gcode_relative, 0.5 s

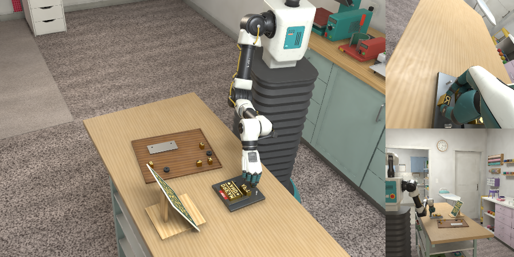R 553 -328 41, 1 0 -100, 99 -11 1, 8, tips 15 29 124, 15 60 125, 6 43 73, -10 40 64, -21 40 58. Base. Camera 1617 -889 1204, -76 21 -61, 24 97 4

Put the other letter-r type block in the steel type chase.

G91 G1 X-1.9 Y-2.1 Z26.5 A-0.1 B0.1 C-4.1 S0.0
M100 (thumb) 0.6 5.4 -2.2
M100 (index) 0.9 -3.7 -2.0
M100 (middle) 0.1 0.3 -4.2
M100 (ring) 0.1 0.4 -4.2
M100 (little) 0.3 0.5 -2.7
